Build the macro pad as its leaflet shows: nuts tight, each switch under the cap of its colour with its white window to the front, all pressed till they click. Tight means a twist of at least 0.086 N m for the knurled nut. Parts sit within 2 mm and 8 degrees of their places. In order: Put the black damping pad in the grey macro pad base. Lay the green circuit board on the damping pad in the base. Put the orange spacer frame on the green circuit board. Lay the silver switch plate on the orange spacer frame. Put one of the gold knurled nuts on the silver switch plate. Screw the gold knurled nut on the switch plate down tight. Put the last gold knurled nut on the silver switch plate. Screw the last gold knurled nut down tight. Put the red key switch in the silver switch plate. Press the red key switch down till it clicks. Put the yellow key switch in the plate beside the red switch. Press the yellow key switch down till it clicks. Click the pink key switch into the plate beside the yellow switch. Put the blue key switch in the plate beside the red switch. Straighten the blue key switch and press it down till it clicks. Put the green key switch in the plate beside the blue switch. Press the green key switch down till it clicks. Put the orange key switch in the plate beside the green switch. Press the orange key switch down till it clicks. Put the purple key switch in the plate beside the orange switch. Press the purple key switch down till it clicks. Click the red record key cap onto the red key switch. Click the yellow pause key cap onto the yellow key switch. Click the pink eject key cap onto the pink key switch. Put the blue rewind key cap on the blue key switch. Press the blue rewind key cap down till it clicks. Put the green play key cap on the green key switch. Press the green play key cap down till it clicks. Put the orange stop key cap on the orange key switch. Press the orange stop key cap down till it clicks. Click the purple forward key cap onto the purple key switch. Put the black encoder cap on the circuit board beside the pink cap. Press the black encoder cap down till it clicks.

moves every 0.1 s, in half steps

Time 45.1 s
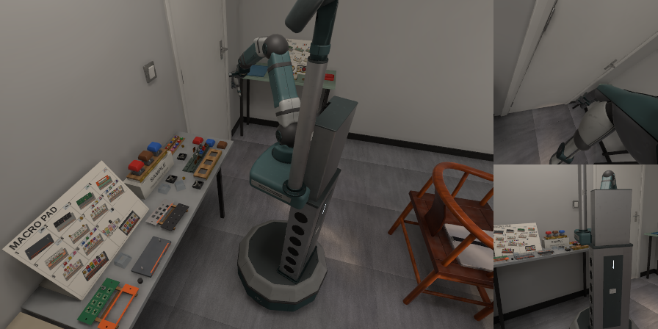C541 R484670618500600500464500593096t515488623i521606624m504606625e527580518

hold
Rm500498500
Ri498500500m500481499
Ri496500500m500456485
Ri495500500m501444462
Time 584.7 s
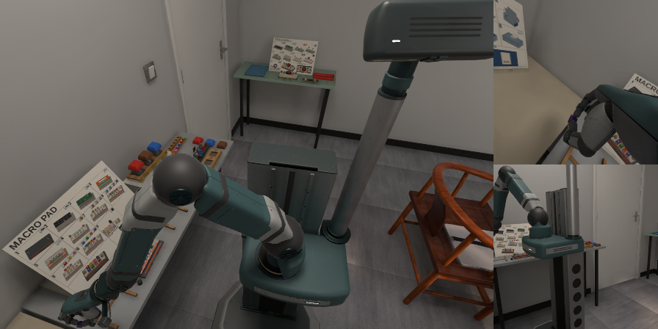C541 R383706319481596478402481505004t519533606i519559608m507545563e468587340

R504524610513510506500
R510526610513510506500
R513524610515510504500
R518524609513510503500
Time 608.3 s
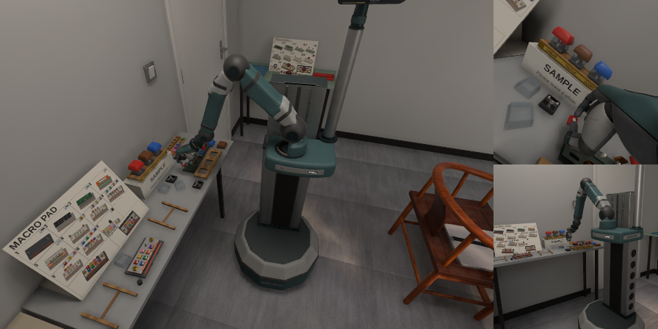C541 R418719499489599494405491529004t518533607i518560608m506544563e489590494

B577500501
B578500501
B578500501
B579500501
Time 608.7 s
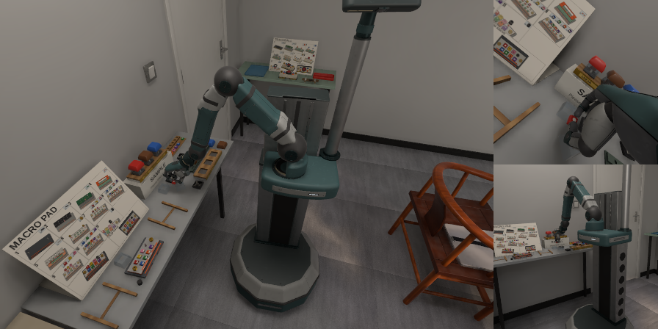C541 R412719467489599494405491529004t518533607i518560608m506544563e484590462

B578500501
B577500500
B575500500
B574500501
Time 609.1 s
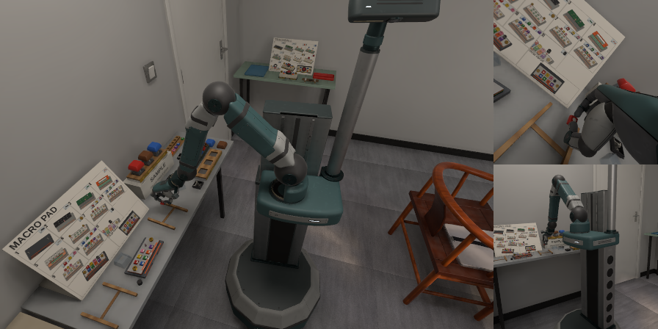C541 R407719436489599494405491529004t518533607i518560608m506544563e478590431

B571500501
B569500501
B566500500
B563500501
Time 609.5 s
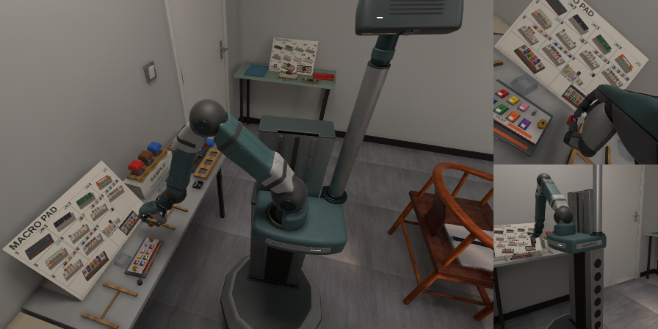C541 R402719408489599494405491529004t518533607i518560608m506544563e474590402

B559500501
B555500501
B552500500
B547500500
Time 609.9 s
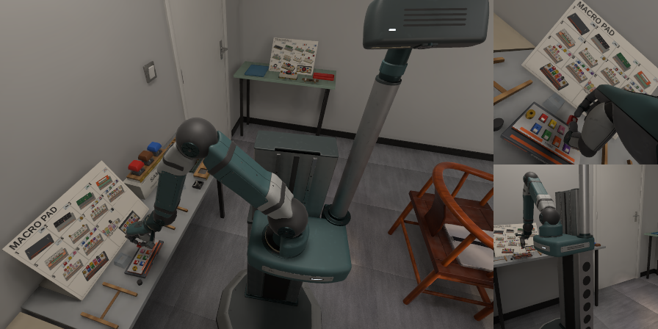C541 R398719388489599494405491528004t518533607i518560608m506544563e470590379

B542500500
B537500500
B532500500
B527500501
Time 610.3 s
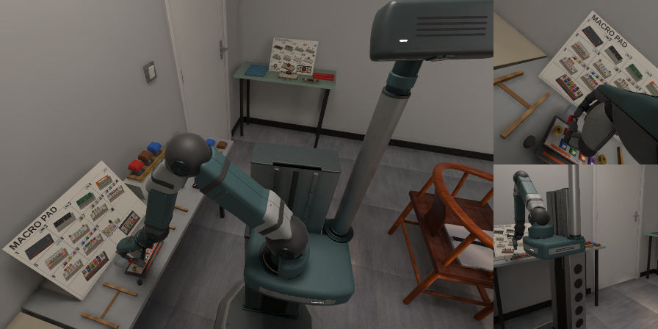C541 R396719370489599494405491528004t518533607i518560608m506544563e467590363

B521500501
B515500500
B509500500
hold
